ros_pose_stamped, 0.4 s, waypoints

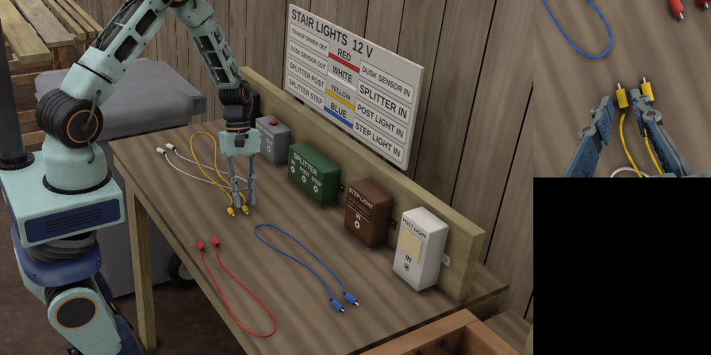R 455 1 879, -6 -33 -94, -98 17 0, 28. Base. Camera -215 -1240 1778, 44 74 -51, 87 -49 3
pose: {position: {x: 0.4547, y: 0.0006, z: 0.8789}, orientation: {x: 0.633, y: -0.754, z: 0.110, w: 0.134}}
gripper: {position: 0.0281}
base: {forward: 0.0000, left: 0.0000, turn_left: 0.000}

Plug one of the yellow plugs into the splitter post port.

pose: {position: {x: 0.4546, y: 0.0013, z: 0.8664}, orientation: {x: 0.630, y: -0.756, z: 0.114, w: 0.134}}
gripper: {position: 0.0286}
base: {forward: 0.0001, left: 0.0002, turn_left: 0.000}
